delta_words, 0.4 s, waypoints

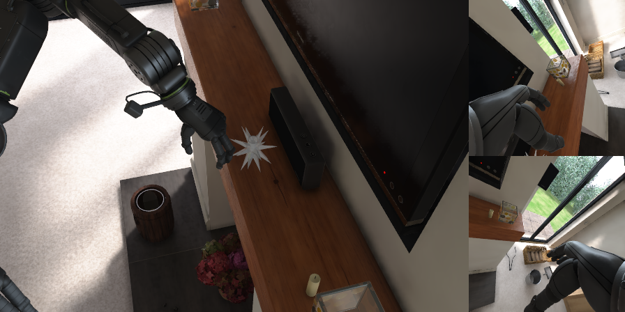R -268 500 221, 0 100 0, 86 0 -51, 81, tips 13 -10 103, 18 89 104, 3 90 105, -11 90 102, -24 88 86. L -52 607 550, -1 100 1, -90 -1 44, 54, tips 13 -6 105, 20 -72 106, 5 -73 105, -9 -34 56, -18 -32 50. Camera 1873, 0 74 67, 100 0 0

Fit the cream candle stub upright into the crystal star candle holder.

R right 0 tipaway 0 L right 131 down 63 near 100 ccw 9 close 4t500498500i500501500m500502500r500500500l501500500
